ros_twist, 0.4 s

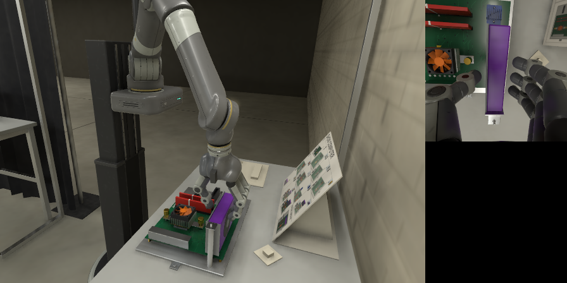R 508 -334 142, 4 14 -99, 100 1 4, 52, tips 0 -39 176, 30 37 178, 0 36 178, -30 36 178. Base. Camera 674 -950 566, -29 89 -34, 95 32 3

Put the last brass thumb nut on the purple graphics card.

twist: {linear: {x: -0.001, y: 0.001, z: 0.005}, angular: {x: 0.00, y: 0.00, z: 0.00}}
gripper: {position: 0.063}
thumb: {thumb_x: 0.000, thumb_y: -0.022, thumb_z: 0.009}
index: {index_x: 0.000, index_y: 0.031, index_z: 0.004}
middle: {middle_x: 0.000, middle_y: 0.025, middle_z: 0.006}
ring: {ring_x: 0.000, ring_y: 0.032, ring_z: 0.005}
cmd_vel: {linear: {x: 0.000, y: 0.000}, angular: {z: 0.000}}
